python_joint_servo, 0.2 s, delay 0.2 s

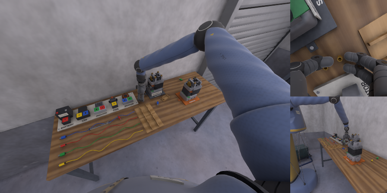R joints 96 11 -129 83 -53 10 -5, 822 -20 15, 0 0 -100, -98 21 0, 23, tips 0 -23 159, 15 22 160, -15 22 160. Torso joints 758. Base. Head -4 47. Camera 138 -8 792, 67 -4 -74, -6 -100 0
arm.servo_j([1.679, 0.200, -2.246, 1.457, -0.930, 0.172, -0.084])
arm.gripper.move(0.023)
arm.move_thumb(0.000, -0.023, 0.159)
arm.move_index(0.015, 0.022, 0.160)
arm.move_middle(-0.015, 0.022, 0.160)
torso.move(0.758)
base.move(0.000, 0.000, 0.000)
head.move(-0.063, 0.829)

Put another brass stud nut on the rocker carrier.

arm.servo_j([1.665, 0.196, -2.248, 1.446, -0.924, 0.165, -0.087])
arm.move_middle(-0.015, 0.023, 0.160)
head.move(-0.060, 0.828)
